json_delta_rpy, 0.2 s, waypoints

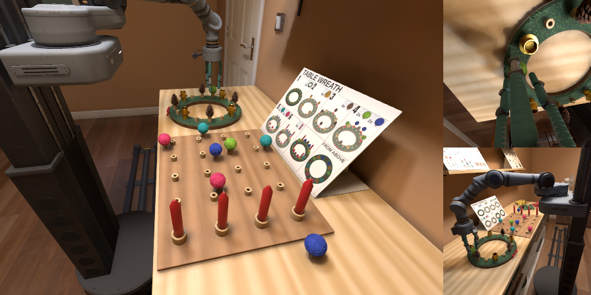R 527 440 89, 1 0 -100, 53 -85 0, 54. Base. Camera 309 -669 457, 20 80 -56, 97 -23 3

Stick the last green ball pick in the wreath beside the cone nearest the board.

{"arm": {"position": {"x": -0.8, "y": -14.0, "z": 35.0}, "rotation": {"roll": -0.5, "pitch": 0.5, "yaw": 0.0}, "grip": 0.47}, "base": {"forward": 0.0, "left": 0.1, "turn_left": 0.0}}
